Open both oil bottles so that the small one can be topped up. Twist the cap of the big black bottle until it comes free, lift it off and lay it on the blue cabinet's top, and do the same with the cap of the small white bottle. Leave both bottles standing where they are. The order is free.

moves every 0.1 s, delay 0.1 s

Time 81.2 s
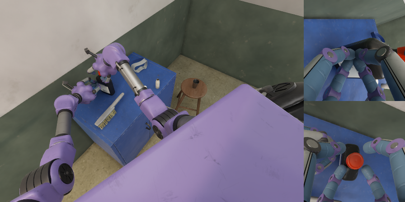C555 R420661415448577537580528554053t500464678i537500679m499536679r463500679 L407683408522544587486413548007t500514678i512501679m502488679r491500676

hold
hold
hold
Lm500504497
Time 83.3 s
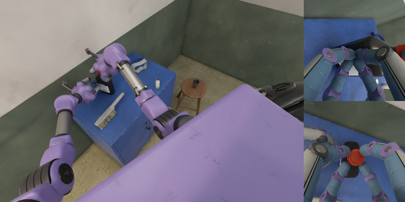C555 R421662415448577537580528554033t500474679i529500680m501527680r475499679 L407683408522544587486413548007t500514678i512501679m502487679r491500676

hold
Rt500501500i495500498m499498500r502501499
Rt500506498i488500495m500492497r508501496
R499501501m500492496r508501495
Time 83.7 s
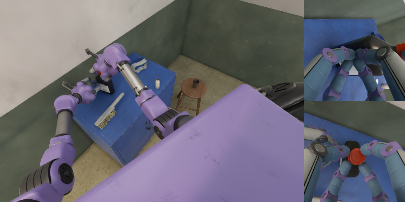C555 R421662415448577537580528554032t500474679i530500680m500526679r478499680 L407683408522544587486413548007t500514678i512501679m502487679r491500676

hold
R500502500t500504498r509501496 L500500501
R500503500m500494497r508501496 L501500503
R500505500 L502500504
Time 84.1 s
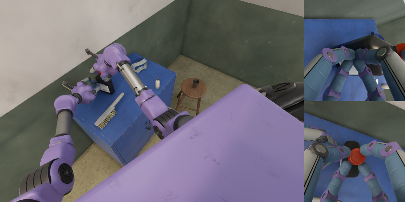C555 R420662415448577537580528554030t500476679i529500680m500525678r479499679 L407684408522544587486413548007t500514678i512501679m502487679r491500676

R500507500 L502500504
R500509500 L501500504
R500511500 L501500504
R500512500i487501495m498494498r506501498 L502500505
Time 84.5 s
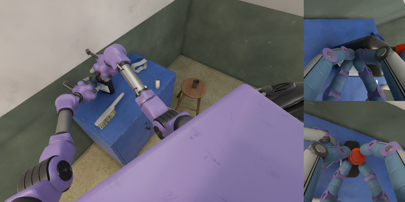C555 R420662415447576538579528554029t500476679i530500680m501525678r480499678 L408683410522544587486413547007t500514678i512501679m502487679r491500676

R500513499 L503500504500501500500t500490494i486498491m500515490r510502493
Lt500482489i474498481m500528480r522502484
Ri487500495m498494497r506501497 L503501502t500478485i467498475m500534474r528502478
Lt500481487i471498478m500530477r525502481
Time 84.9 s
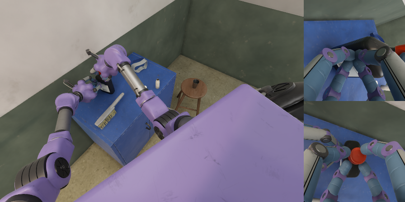C555 R420662416447576539579528554029t500476678i531499680m502524678r481498678 L408683411523544587486413547003t500511677i510501677m502489678r493500674

Ri487501495 Lt500487491i479499485m499522484r516502488
Lt500494495i488499492m499513491r508501494
Lt500500499i497500498m498504497r499501500
Lt500502501i501500500m498501499r496501502
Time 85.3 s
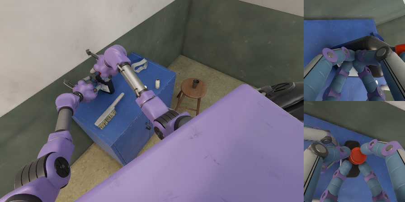C555 R420663416447575539579528554029t500476678i531499680m502524678r481498677 L408684411523544587486413548004t500512676i510501677m502488677r492499674

Lt500502501i500499500
Lt500496498i491499495m499511494r506501497
Lt500487492i478500485m499524484r519501487
Lt500480486i469500476m499533475r528500478
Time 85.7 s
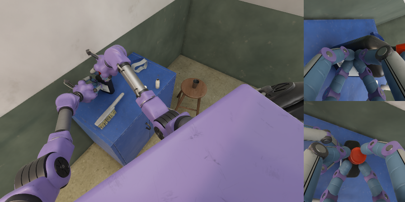C555 R420663416447575539579528554028t500476678i531499680m502524678r481498677 L408684411523544587486413548005t500512676i510500677m501488678r491499675

Lt500485489i475500481m499527480r522501483
Lt500491494i484499489m500518488r513501491
Lt500498498i493499495m500509494r504501497
Lt500504501i502498501m500499500r495502502
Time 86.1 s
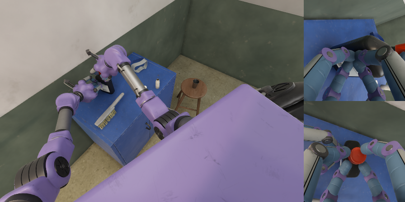C555 R420663416447575539579528554028t500476678i531499680m502524678r481498677 L408683411523544587486413548004t500512675i510501676m501489677r492499674

Lt500504501i502499501r495501502
Lt500502501i500499500m500502499r497501501
Lt500492496i486499491m500516490r512501493
Lt500484490i474499480m500528479r525501482
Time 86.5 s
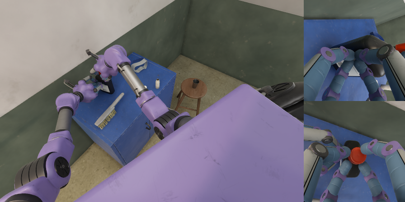C555 R420663416447575539579528554028t500476678i531499680m502524678r481498677 L408684411523544587486413548007t500513675i511500677m501487678r488500675

Lt500483488i472499478m500529477r526501480
Lt500489493i481499487m500520486r517501488
Lt500496497i490500494m500511493r508500495
Lt500502500i499500499m499502498r499500500
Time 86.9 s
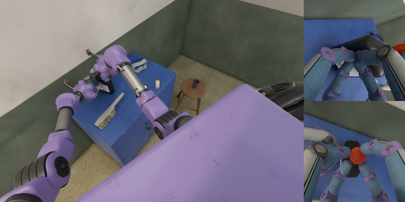C555 R420663416447575539579528554028t500476678i531499680m502524678r481498677 L409683411523544587486413548003t500511674i509500675m501489676r491500673

Lt500505502i504500502m499497501r495500503
Lm499498501
Li501501500m499501500r498500501
Lt500493496i487501491m500516491r514500492
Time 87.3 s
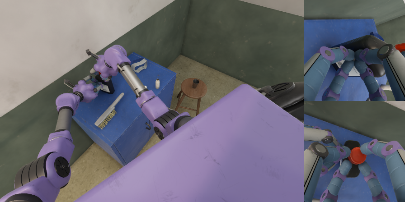C555 R420663416447575539579528554028t500476678i531499680m502524678r481498677 L408683411523544587486413548008t500514675i513500677m500486677r487500676

Lt500485490i475501481m500529480r527500481
Lt500483488i473501479m500530478r529500479
Lt500490493i482500487m500520486r519499487
Lt500496497i491501494m500511493r510500494
